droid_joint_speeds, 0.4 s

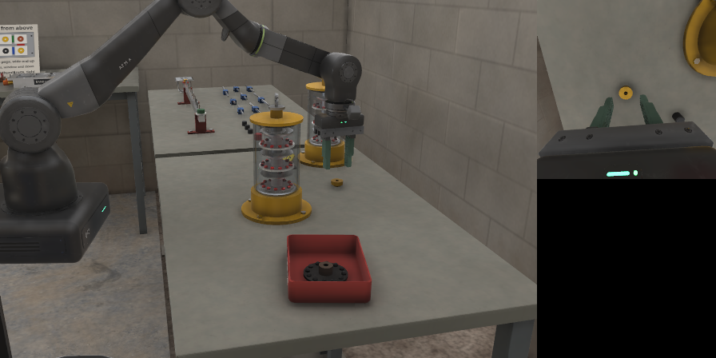R joints -19 62 48 0 70 -89, 723 158 60, 0 -1 -100, -95 -31 1, 47. Torso joints 453. Base. Camera 527 -1110 475, 2 94 -34, 100 -2 0

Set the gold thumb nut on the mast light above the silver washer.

[0.00, 0.02, -0.01, 0.00, -0.01, 0.00, 0.58, 0.000, 0.000, 0.000, 0.000]
